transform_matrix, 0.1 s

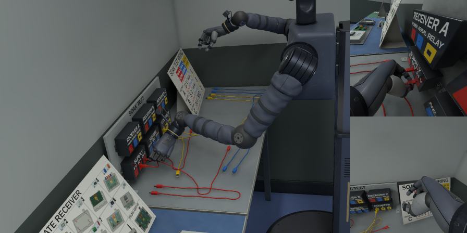R 534 -276 385, 41 52 -75, 89 -40 21, 13, tips 15 27 124, 15 66 126, 6 44 74, -10 40 66, -21 39 60. L 685 225 62, 66 2 -75, 5 -100 2, 0, tips 15 -37 123, 16 -57 125, 7 -45 62, -10 -43 55, -22 -42 51. Base. Camera -4 1568 953, 34 -84 -43, -94 -30 -15
right matrix: 0.186 0.893 0.411 0.534 0.757 -0.396 0.520 -0.276 0.627 0.214 -0.749 0.385; gripper: 0.013; thumb: 0.015 0.027 0.124; index: 0.015 0.066 0.126; middle: 0.006 0.044 0.074; ring: -0.010 0.040 0.066; little: -0.021 0.039 0.060
left matrix: 0.745 0.046 0.665 0.685 0.045 -0.999 0.018 0.225 0.665 0.016 -0.747 0.062; gripper: 0.000; thumb: 0.015 -0.037 0.123; index: 0.016 -0.057 0.125; middle: 0.007 -0.045 0.062; ring: -0.010 -0.043 0.055; little: -0.022 -0.042 0.051
base: 0.000 0.000 0.000

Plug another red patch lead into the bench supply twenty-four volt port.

right matrix: 0.187 0.893 0.409 0.535 0.757 -0.396 0.520 -0.277 0.626 0.213 -0.750 0.385; thumb: 0.016 0.027 0.125; index: 0.014 0.067 0.126; ring: -0.010 0.040 0.065; little: -0.021 0.039 0.059
left matrix: 0.738 0.072 0.671 0.692 0.070 -0.997 0.029 0.224 0.671 0.025 -0.741 0.062; thumb: 0.021 -0.064 0.111; index: 0.022 -0.029 0.111; little: -0.021 -0.042 0.051
base: 0.000 0.000 -0.001
